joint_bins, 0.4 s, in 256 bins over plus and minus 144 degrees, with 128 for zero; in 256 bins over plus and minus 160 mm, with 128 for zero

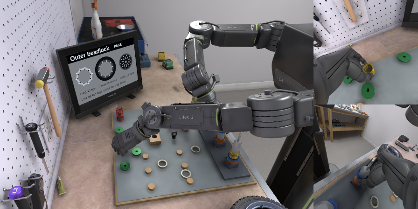R joints 89 22 -99 97 127 -61 -43, 373 41 102, -29 -9 -95, -35 94 2, 20, tips 13 15 104, 12 57 105, 5 38 54, -8 35 49, -18 34 44. L joints 88 7 -117 50 74 -34 79, 716 15 35, 6 -34 -94, -98 -19 0, 15, tips 13 -19 104, 12 -57 105, 5 -37 60, -8 -34 54, -18 -33 48. Torso joints 767. Base. Camera 717 581 601, -16 -81 -57, -98 18 3

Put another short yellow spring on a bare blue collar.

127 127 126 127 128 130 126 16 128 128 128 128 128 128 128 128 128 128 128 128 128 128 128 128 128 128 128 128 128 128 1 128 127 128 128 129 128 128 128 125 128 128 126 128 128 127 127 128 128 128
